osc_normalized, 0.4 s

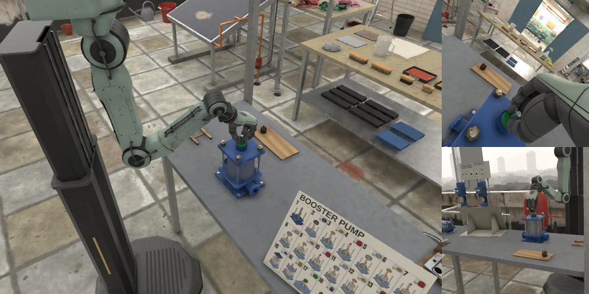R 493 47 241, 4 2 -100, 92 38 4, 8, tips 18 42 147, 30 70 148, 8 69 148, -13 51 68. Base. Camera 222 -912 1049, 15 74 -65, 98 -19 0

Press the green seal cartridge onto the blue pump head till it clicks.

[0.007, 0.001, 0.113, 0.000, 0.000, 0.000, 0.71, -0.004, -0.064, 0.013, 0.001, 0.053, 0.005, 0.006, 0.057, 0.010, 0.000, -0.006, 0.027, 0.000, 0.000, 0.000]
